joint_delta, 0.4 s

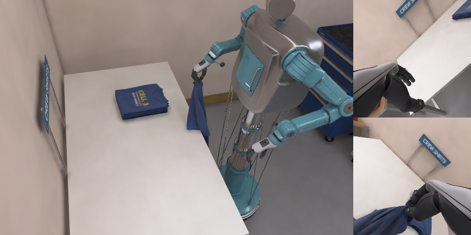R joints -28 34 -8 141 6 -71 31, 276 -254 1172, 1 0 -100, 100 2 1, 0, tips 15 38 124, 21 53 126, 3 52 124. L joints -58 16 14 132 19 -39 2, 159 323 1098, 0 0 -100, -100 -2 0, 50, tips 15 -14 124, 21 -79 125, 4 -79 125. Torso joints 662. Base. Camera 825 1092 2258, -21 -68 -70, -96 26 4

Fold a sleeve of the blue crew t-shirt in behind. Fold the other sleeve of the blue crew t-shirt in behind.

R497490503493498506490500t504530486i498479490m501493496 L502505494492493507508499t500500500i500500500m500500500 T543
